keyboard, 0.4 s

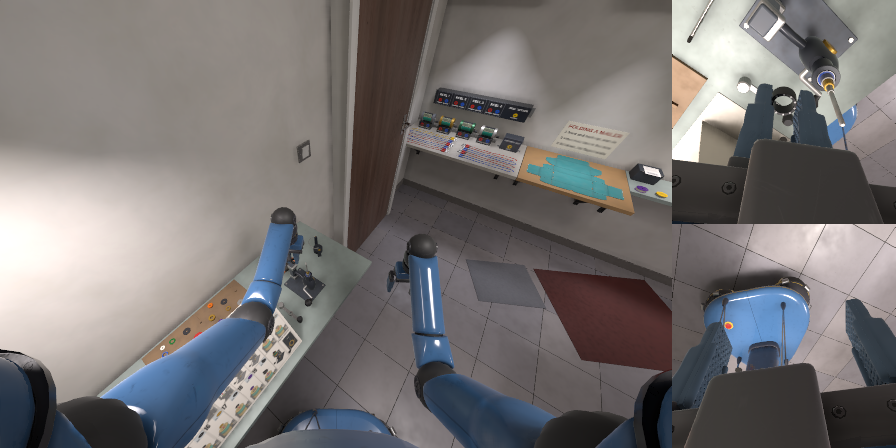R 233 729 391, 0 100 0, 100 0 -2, 94. L -168 747 520, 0 100 0, 100 0 -10, 20. Base. Camera 962, 0 73 69, 100 0 0

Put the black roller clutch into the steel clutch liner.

L> d36 r31 s9 e5 x8 B 0 1 0.0
